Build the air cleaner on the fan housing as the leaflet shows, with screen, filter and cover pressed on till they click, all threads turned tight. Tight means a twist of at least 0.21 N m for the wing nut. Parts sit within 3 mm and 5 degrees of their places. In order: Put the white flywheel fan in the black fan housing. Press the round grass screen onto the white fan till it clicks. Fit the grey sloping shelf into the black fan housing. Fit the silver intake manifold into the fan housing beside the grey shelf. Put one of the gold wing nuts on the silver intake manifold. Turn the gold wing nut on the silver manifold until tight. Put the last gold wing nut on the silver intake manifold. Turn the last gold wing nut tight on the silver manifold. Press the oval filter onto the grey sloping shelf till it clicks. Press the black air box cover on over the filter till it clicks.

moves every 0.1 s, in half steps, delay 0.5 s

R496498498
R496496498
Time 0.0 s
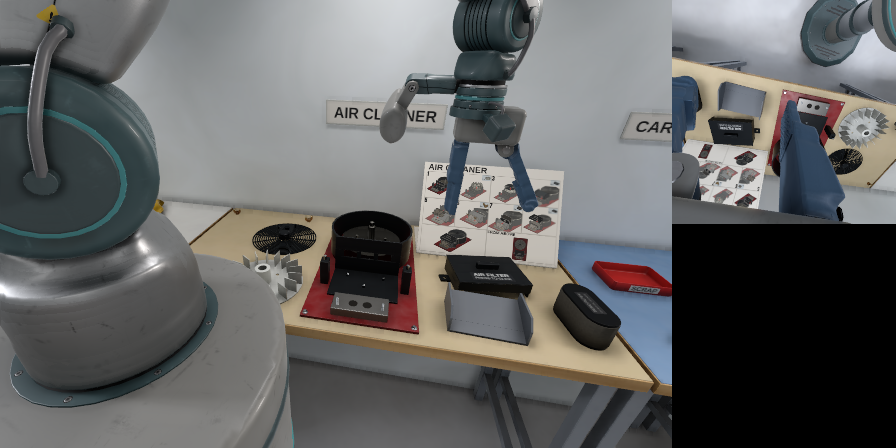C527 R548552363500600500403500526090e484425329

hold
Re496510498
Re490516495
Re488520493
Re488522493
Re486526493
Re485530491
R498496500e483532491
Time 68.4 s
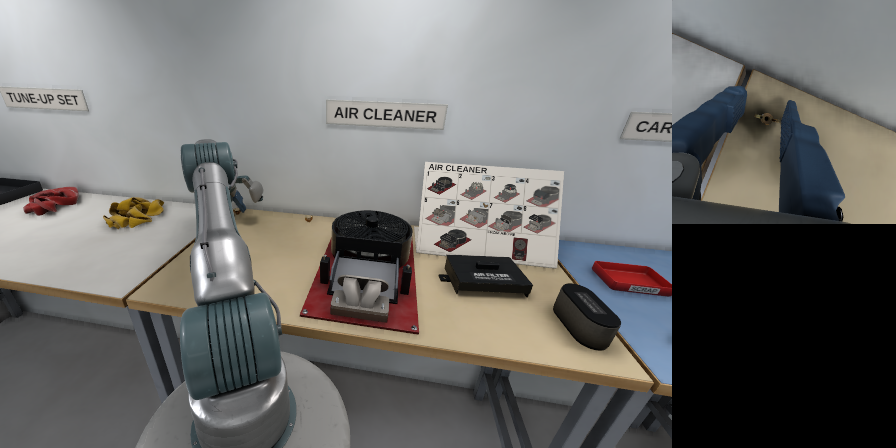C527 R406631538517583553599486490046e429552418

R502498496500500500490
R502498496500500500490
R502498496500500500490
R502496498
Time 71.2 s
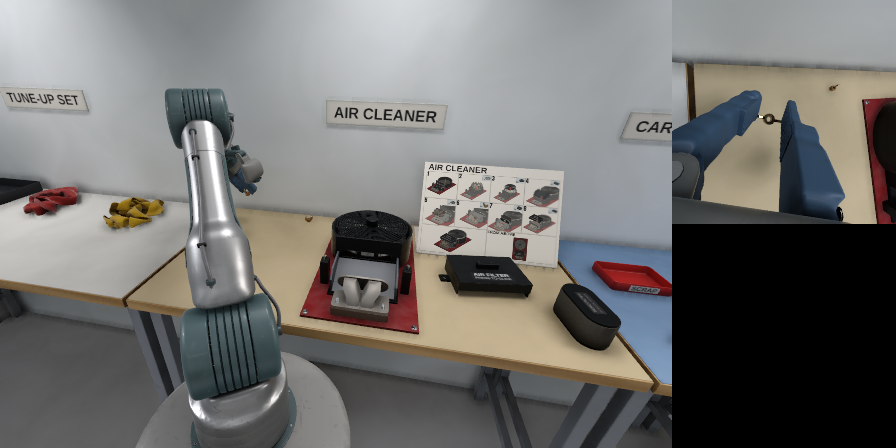C527 R430602510541582539581487443029e436521399

R576498406498548500500
R574498406498546500500
R574500406498546500500
R572500408498546500500
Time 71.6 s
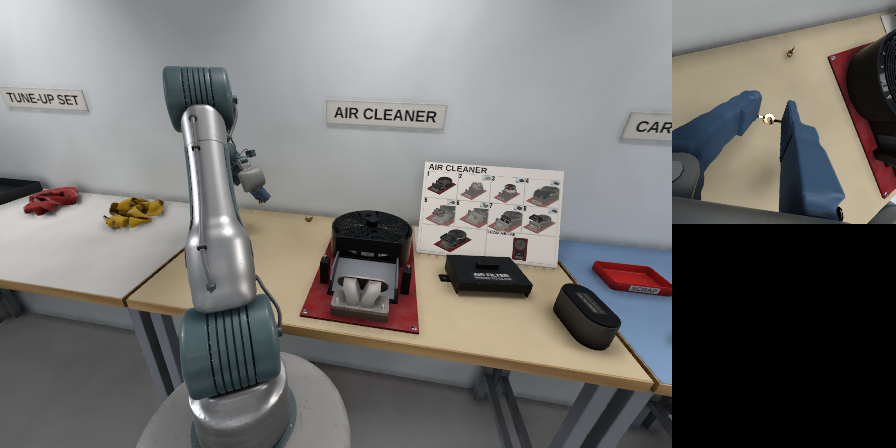C527 R446602491551583524559487420029e442513392

R572498408498544500500
R572498408498542500500
R574498408498540500500
R572498408498538500500
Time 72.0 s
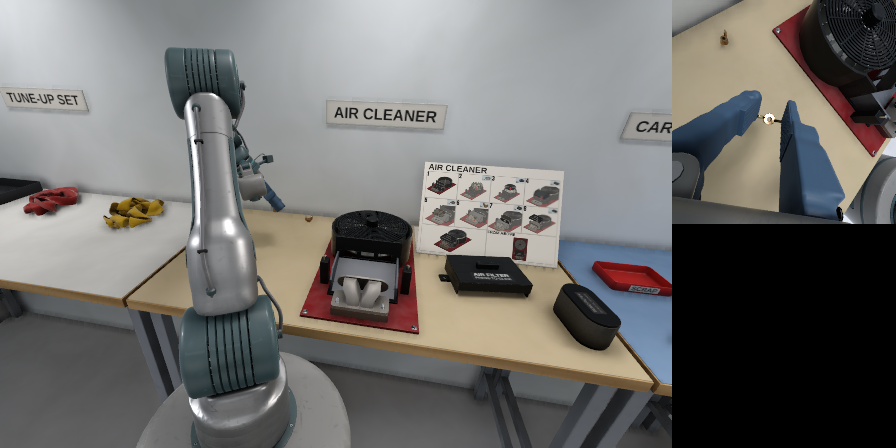C527 R459602474556583509534487407029e446509387

R572498408498538498500
R570498408500538498500
R569498410500538500500
R569498410498538500500
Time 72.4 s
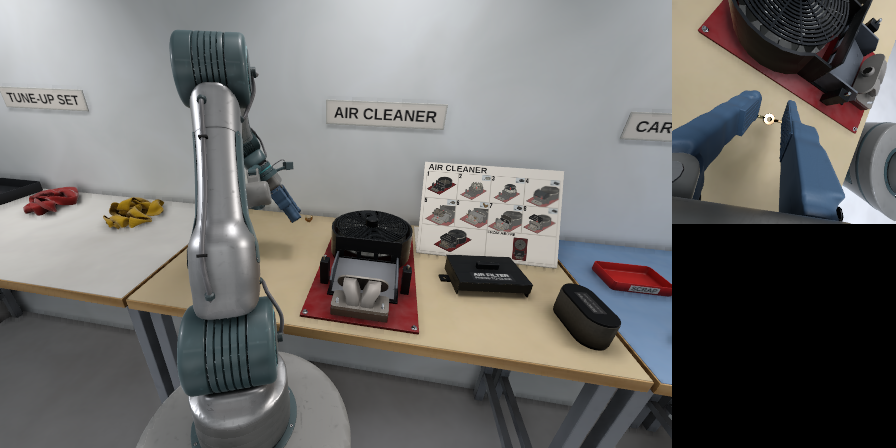C527 R474602455555583491504487401029e453503380

R569498410498538500500
R569498410498536498500
R569498410500536498500
R567498410500538500500
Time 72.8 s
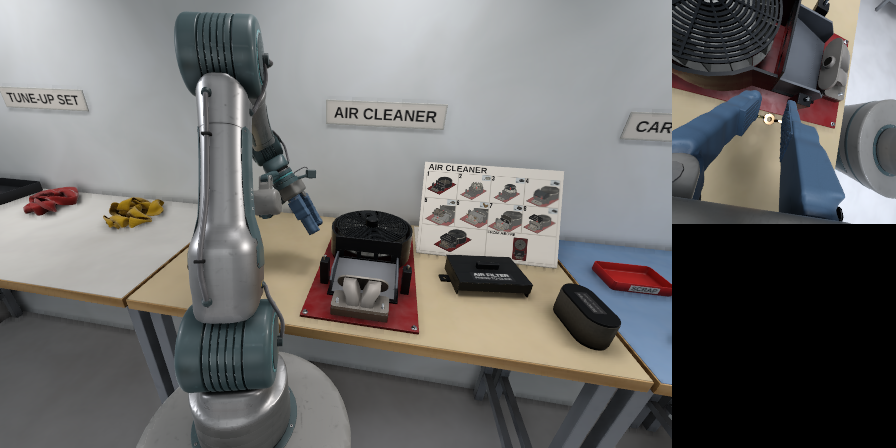C527 R489602436551583477477487404029e460499372

R567498410500538500500
R567498410498536500500
R567500414498536498500
R563510420498534498500
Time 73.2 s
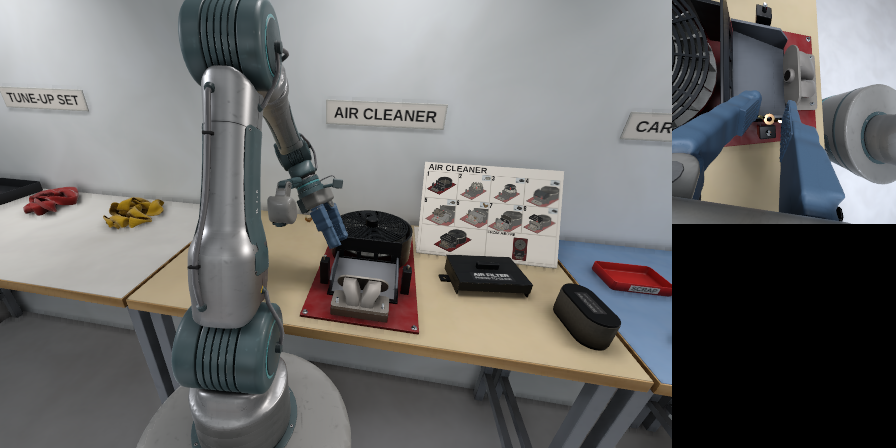C527 R505602415542583462449487415029e467495362

R554526427498530498500
R539546448500520498500
R522558469500512498500
R509554486
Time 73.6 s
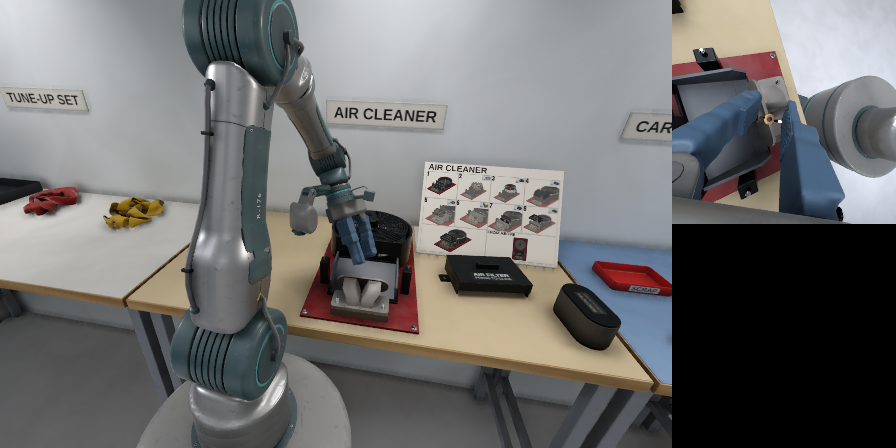C527 R519603396529583452428486432029e473494355

R502542496
R498522498
hold
hold
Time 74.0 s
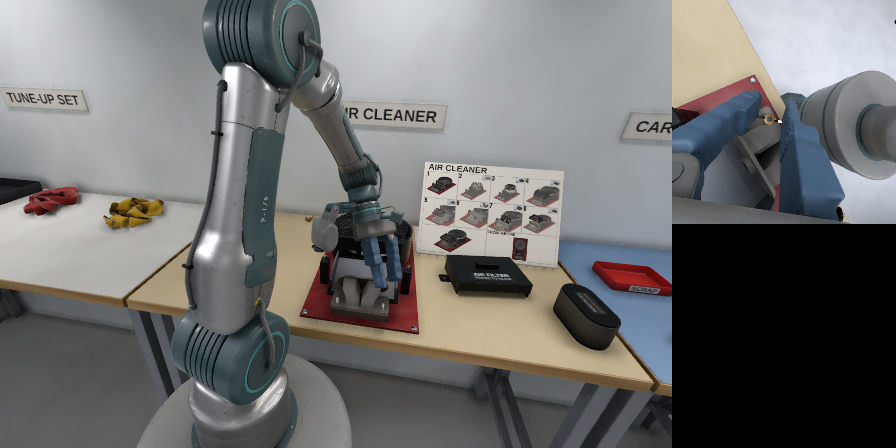C527 R528611385522582448418486445029e479495358

hold
hold
hold
R498498498
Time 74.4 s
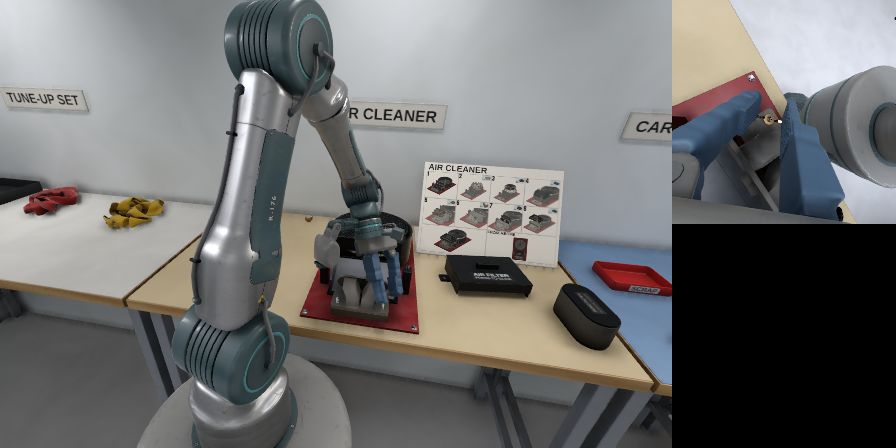C527 R528617385522582447418487445029e481497361

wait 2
R498500498
R498504498502500502500
R498506498
R498508496
R498508498
R500506498
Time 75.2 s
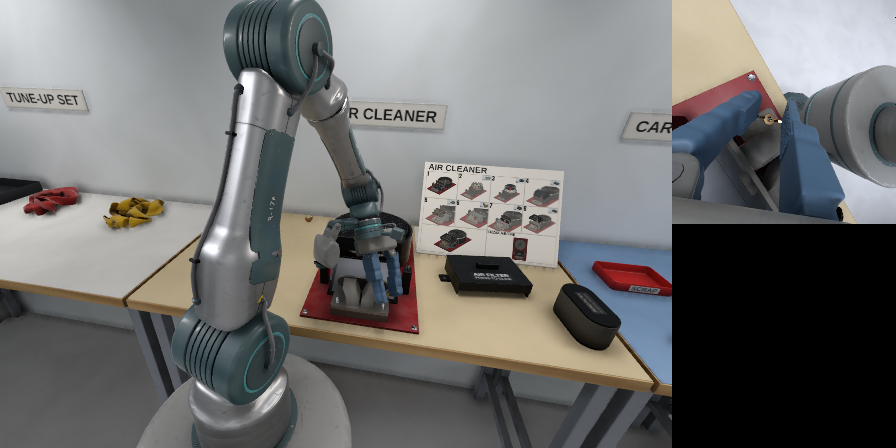C527 R528617385522582447418487445029e481497361

R500506498
R498506496
R498506498
R498506498
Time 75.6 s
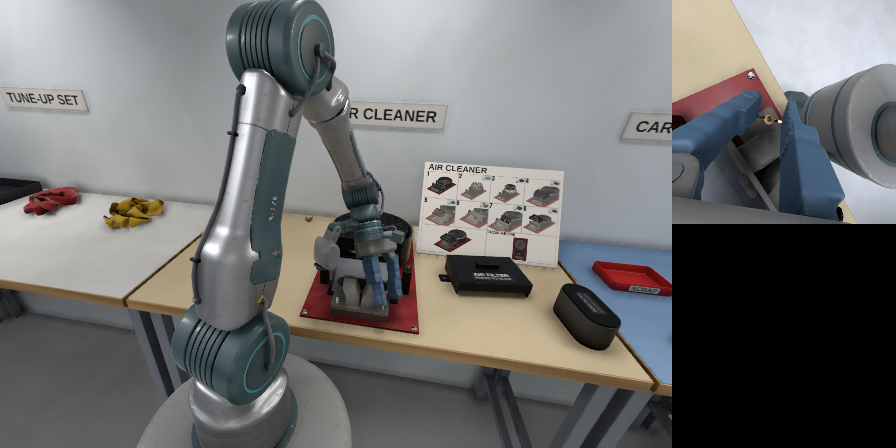C527 R528619385521583448418486445029e481497362

R498508498
R498510498
R498498498
hold
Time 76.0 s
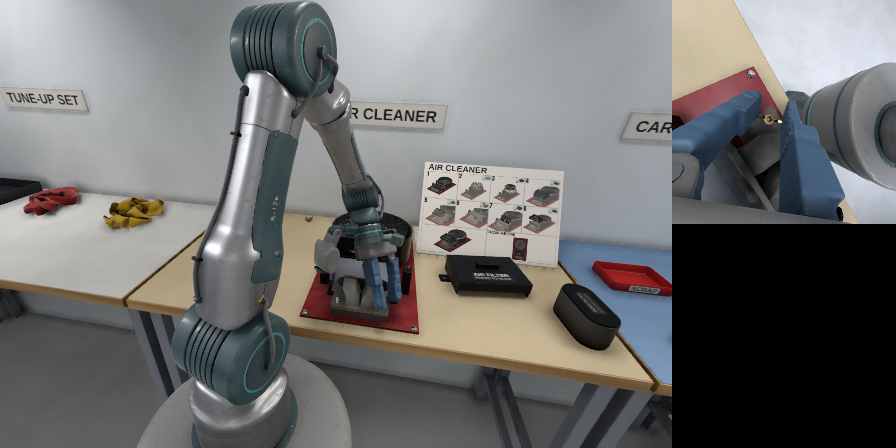C527 R528621385521583448418486445029e482497363

hold
hold
hold
hold
R498498498502500500511
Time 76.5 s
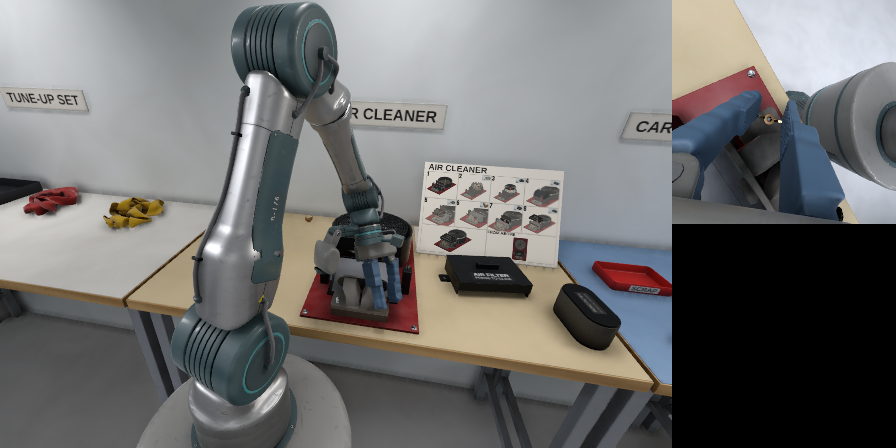C527 R528621385521583448418486445029e482498364

hold
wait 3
R498490496
R496482496502498498500
R496478498508496500500
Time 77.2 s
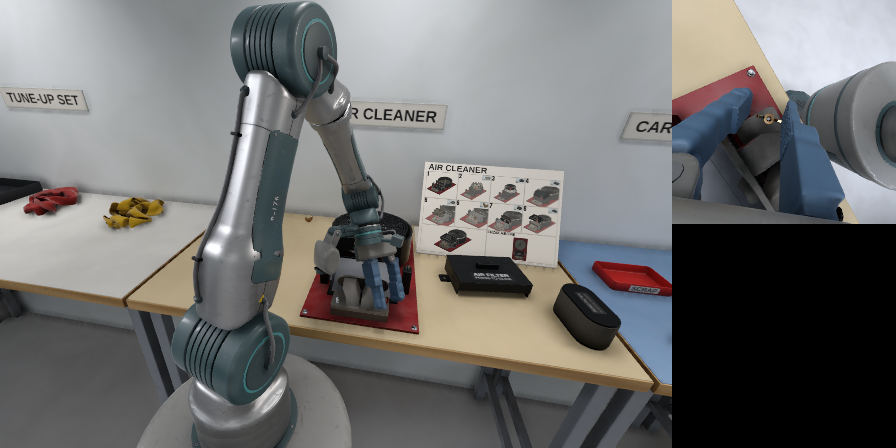C527 R528621385521583448418486445040e482497363

R498478500516494501500
R508486502518496501500
R516494505516496501500
R525502512518496503500
R531502516522494503500
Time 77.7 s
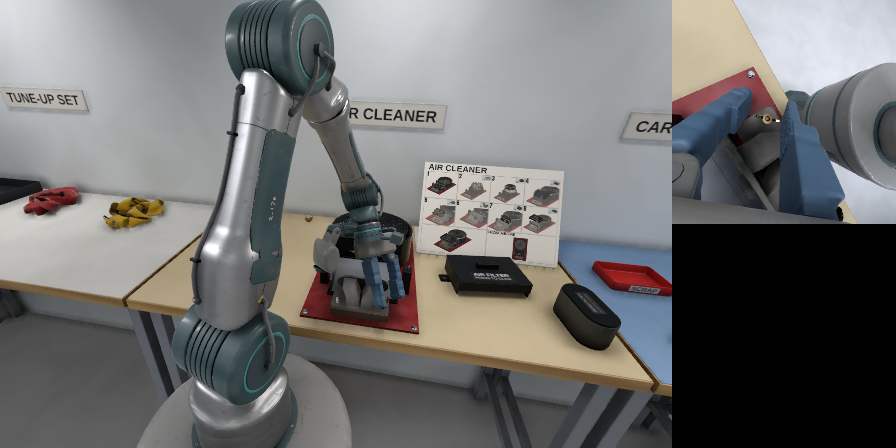C527 R527619385522584451419488443040e480496360

R529500512522494501500
R520500507516496501500
R510508503508498500500
R504516498
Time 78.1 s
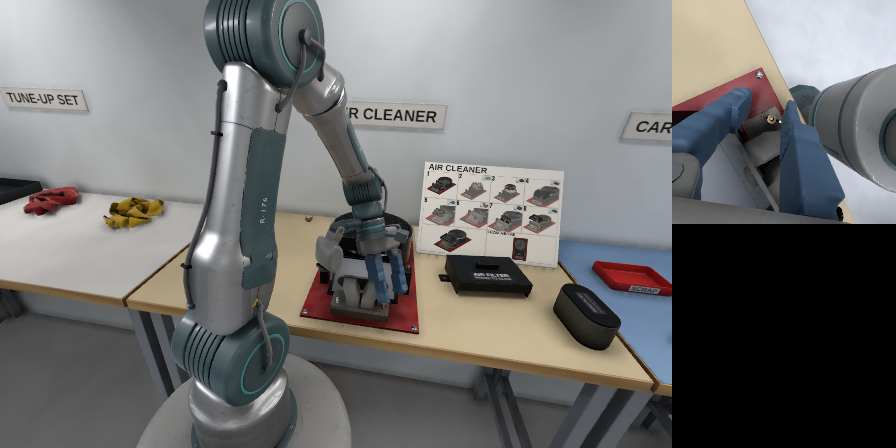C527 R530617386522589461421493440040e478494354

R499512486
R495502476
R483498475
R473498482
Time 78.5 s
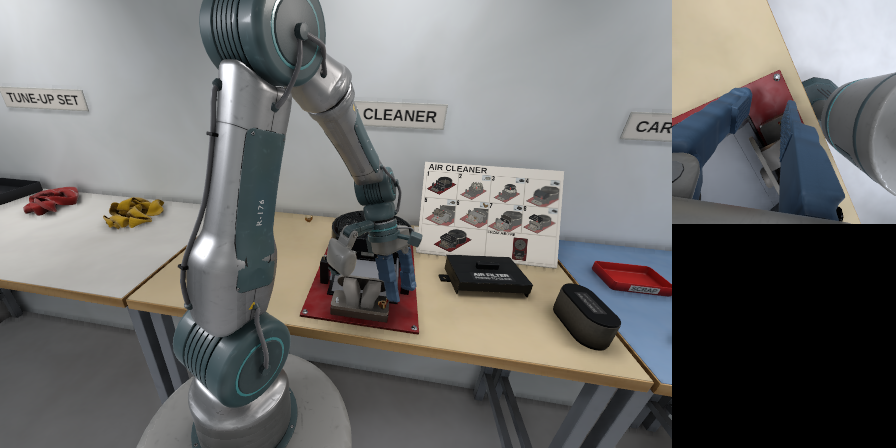C527 R535618388522594474423500437040e478493351

R470498496
R472498506
R481498517
R489496521
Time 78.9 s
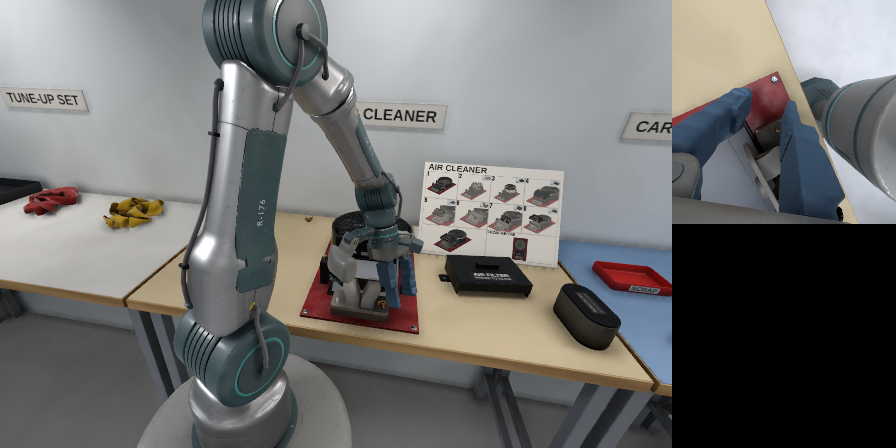C527 R534621385522594474423500436040e478493349

R495488514
R504480502502500500500
R526484498
R544494501
